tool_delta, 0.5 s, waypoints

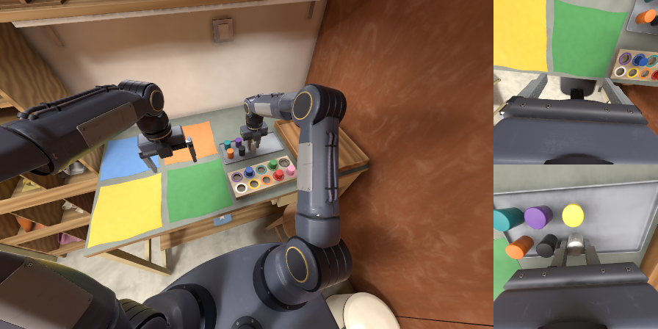R 31 632 585, 0 100 0, 94 0 33, 31. L -223 446 342, 0 100 0, 94 0 34, 110. Base. Camera 674, 0 80 60, 100 0 0

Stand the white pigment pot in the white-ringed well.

R495497434500500500496 L500500500500500500500
